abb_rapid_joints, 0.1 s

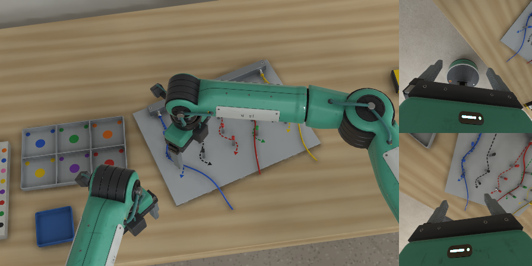R joints 99 25 -95 64 -82 92 -151, 740 -180 943, -1 1 -100, 18 -98 -1, 90. L joints 109 21 -95 80 -73 95 -122, 645 72 1024, 0 0 -100, 0 -100 0, 110. Torso joints 517. Camera 111 292 2277, 41 -33 -85, -70 -71 -6
T_ROB_R: MoveAbsJ [99.4,24.8,-95.2,64.4,-81.6,92.4,-151.3], vmax, fine, tool0;
T_ROB_R: g_MoveTo 90.1;
T_ROB_L: MoveAbsJ [109.0,21.2,-95.5,79.8,-73.0,94.6,-121.5], vmax, fine, tool0;
T_ROB_L: g_MoveTo 110.0;
Set_torso [517.3];

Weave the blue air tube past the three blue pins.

Stop;
